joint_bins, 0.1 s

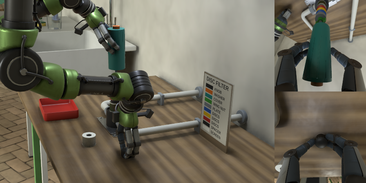R joints 7 -14 94 40 -80 86, 367 -187 19, 0 -1 -100, -17 -98 1, 27, tips 0 -22 144, 12 22 146, -12 23 146. L joints -30 -11 130 -31 -75 -95, 472 33 295, 44 -44 -79, 71 71 0, 51, tips 0 33 145, 12 -35 147, -12 -35 146. Torso joints 733. Base. Camera -310 -1112 594, 58 75 -32, 80 -60 3

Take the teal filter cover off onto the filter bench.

129 128 129 128 127 128 65 128 125 128 128 131 128 128 131 128 142 133 127 139 130 116 74 128 128 128 128 128 128 128 128 128 128 128 128 128
